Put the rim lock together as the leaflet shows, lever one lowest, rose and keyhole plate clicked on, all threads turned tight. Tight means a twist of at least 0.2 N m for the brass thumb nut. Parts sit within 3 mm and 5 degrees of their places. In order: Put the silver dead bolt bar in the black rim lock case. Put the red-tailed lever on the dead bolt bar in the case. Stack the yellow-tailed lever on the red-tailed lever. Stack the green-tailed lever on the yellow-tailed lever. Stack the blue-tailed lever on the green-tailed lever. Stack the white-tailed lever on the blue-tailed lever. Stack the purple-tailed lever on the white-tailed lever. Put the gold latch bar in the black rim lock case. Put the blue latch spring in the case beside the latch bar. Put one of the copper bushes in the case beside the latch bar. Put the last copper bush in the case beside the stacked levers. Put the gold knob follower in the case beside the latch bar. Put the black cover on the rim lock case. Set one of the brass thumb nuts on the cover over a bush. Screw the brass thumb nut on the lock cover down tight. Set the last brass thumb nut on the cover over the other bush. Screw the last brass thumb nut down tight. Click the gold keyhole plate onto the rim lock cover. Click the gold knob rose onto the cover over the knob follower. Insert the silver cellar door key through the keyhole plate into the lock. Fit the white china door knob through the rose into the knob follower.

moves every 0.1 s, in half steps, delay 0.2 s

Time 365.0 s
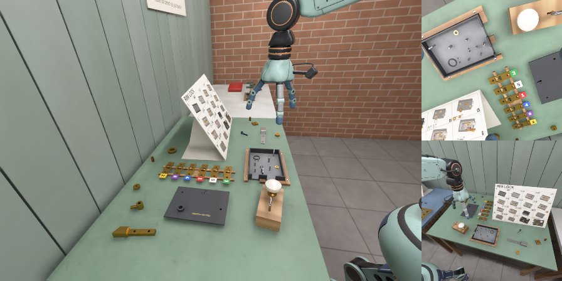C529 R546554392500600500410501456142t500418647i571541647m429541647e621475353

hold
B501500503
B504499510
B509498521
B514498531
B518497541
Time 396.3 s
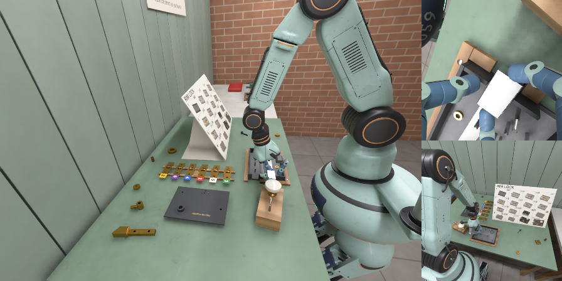C529 R553621394534594493409535521042t500477642i530510645m469510645e566483390

Rt500489503i502508501m498505501
Ri502506501m499505501
Ri500505501m500505501
R500500500i500504500m501503500
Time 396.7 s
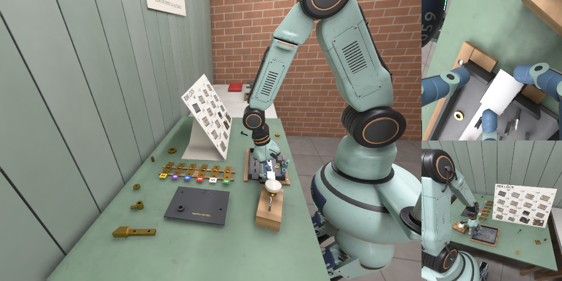C529 R553621394534594493409535521057t500464646i532517646m467516647e566483390

Ri499501500m501501500
Rm501499500
Ri499499500
Rm501499499
R500488500
R500474500t500503500
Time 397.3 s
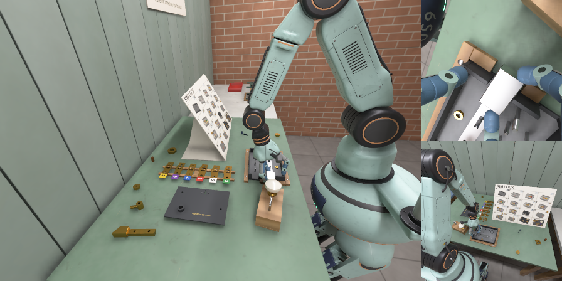C529 R553621394534594493409535521058t500464646i533519647m468519647e566483390

R498456500t500504500
R494440501498496502500t500504500i501500500
R478444504498486502500t500504500
R461460508499476504500t500504501
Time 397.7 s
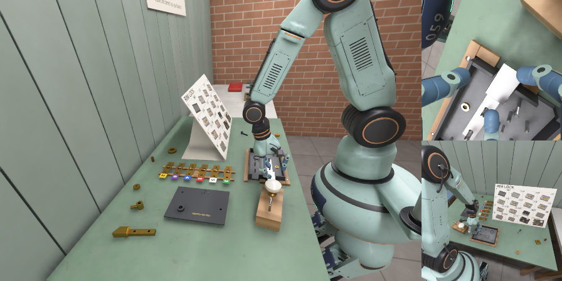C529 R553613394533594493408534521055t500467646i532519647m469518646e572480388

R440480514497460507500t500504499i492496498m506497499
R422496518498448509500t500502500i498499500m501499501
R408502521500440508500i496498500m503498501
R401502524500434508500i497498501m503498501
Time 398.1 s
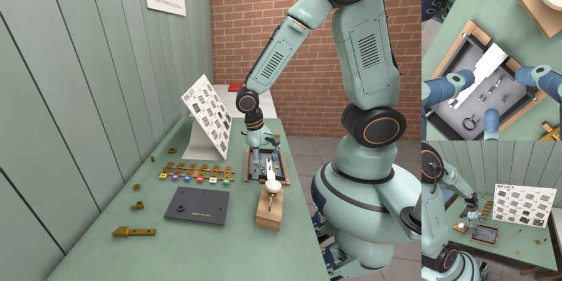C529 R540606398529596501405529493047t500472646i529517646m471516646e575478386

R397504525502430508500m504498500
R395504524503430505500t500503499i497498499m504498499
R397504523505432503500t500511497i487493495m513492495
R395504524506430501500t500499500i499499500m501500500
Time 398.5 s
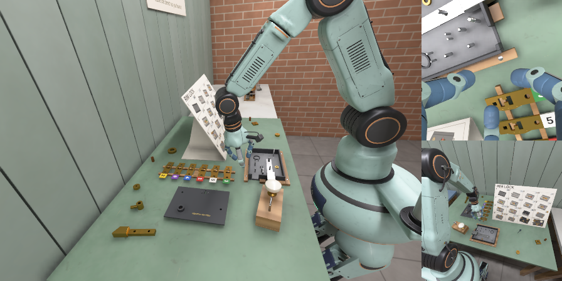C529 R518607403522597514419526448042t500472646i526515647m475515647e564484386

R399504525508430498500
R401506524509432496500
R414510520509442496500i502501501
R430516516507452496500
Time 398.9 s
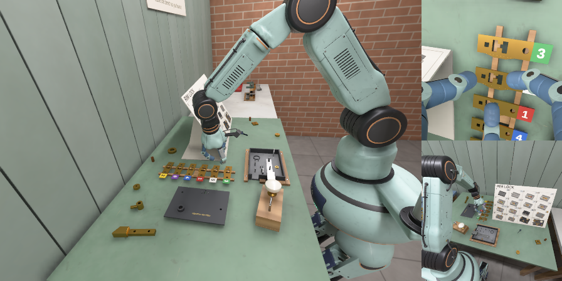C529 R498607408514595526451530418038t500473646i523513646m477513646e556489386

R451530512505466497500
R471546508504480499500
R486546503502490502500
R496534501
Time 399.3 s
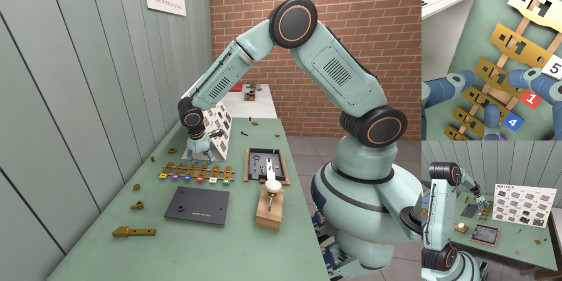C529 R485612412509594534479535409040t500472646i525514647m476514646e547497385

R500520500
hold
hold
hold
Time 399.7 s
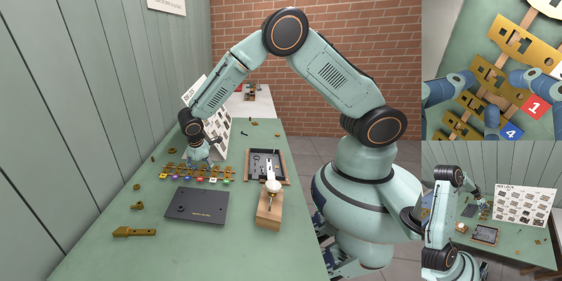C529 R484619412507594535481535408040t500472646i525514647m476514646e543502385

R497508496i498499500m501499500
R497518495502500498500t500504499i494497498m505497498
R497522495t500503500i497499500m503498500
R499520496t500502500i497498499m503498499
R506514499t500501501i501500501m500500501
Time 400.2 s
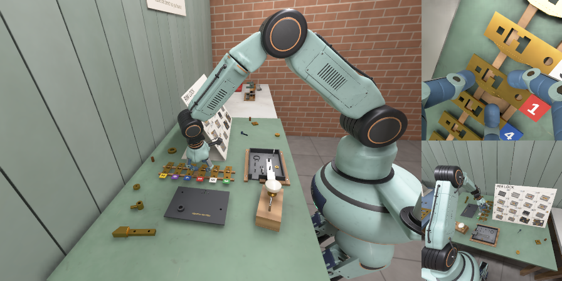C529 R483620411507593535482536409037t500472646i523513646m477513646e542503385

R512506498t500502499i497498499m503498499
R516502497t500506498i492496497m507496498
R516504497t500500501i501501500m499501501
R508508498i503502502m497503502
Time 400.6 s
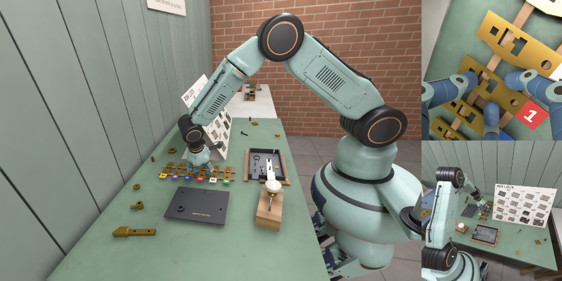C529 R485623411508593535482536409030t500476646i520511646m480511645e541504385

R504512501t500497501i504503502
Rm497505502
R502508502
Ri503502501
